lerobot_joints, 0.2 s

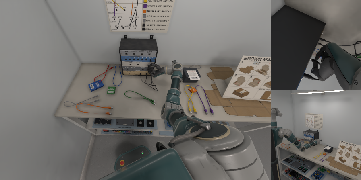R joints 28 17 37 65 66 -93 102, 625 -338 126, 66 69 30, 14 27 -95, 0, tips 18 35 107, 19 54 108, 6 45 63, -10 43 56, -22 42 51. Torso joints 723. Base. Camera 120 -31 634, 53 -21 -82, -37 -93 0
{"j1.pos": 28.5, "j2.pos": 17.5, "j3.pos": 37.5, "j4.pos": 64.9, "j5.pos": 65.9, "j6.pos": -93.1, "j7.pos": 101.8, "grip.pos": 0, "thumb_x.pos": 17.5, "thumb_y.pos": 34.8, "thumb_z.pos": 106.5, "index_x.pos": 18.8, "index_y.pos": 54.4, "index_z.pos": 108.3, "middle_x.pos": 6.2, "middle_y.pos": 45.0, "middle_z.pos": 63.1, "ring_x.pos": -10.2, "ring_y.pos": 42.7, "ring_z.pos": 56.2, "little_x.pos": -22.0, "little_y.pos": 42.0, "little_z.pos": 51.2, "t1.pos": 722.8, "forward.pos": 0.0, "left.pos": 0.0, "turn_left.pos": 0.0}

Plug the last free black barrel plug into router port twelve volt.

{"j1.pos": 30.7, "j2.pos": 17.4, "j3.pos": 40.5, "j4.pos": 57.5, "j5.pos": 70.5, "j6.pos": -94.1, "j7.pos": 100.0, "grip.pos": 0, "thumb_x.pos": 19.9, "thumb_y.pos": 51.3, "thumb_z.pos": 97.5, "index_x.pos": 22.1, "index_y.pos": 39.4, "index_z.pos": 97.8, "middle_x.pos": 6.2, "middle_y.pos": 45.1, "middle_z.pos": 63.7, "ring_x.pos": -10.7, "ring_y.pos": 42.7, "ring_z.pos": 55.8, "little_x.pos": -21.6, "little_y.pos": 42.0, "little_z.pos": 51.2, "t1.pos": 722.8, "forward.pos": 0.0, "left.pos": 0.1, "turn_left.pos": 0.0}
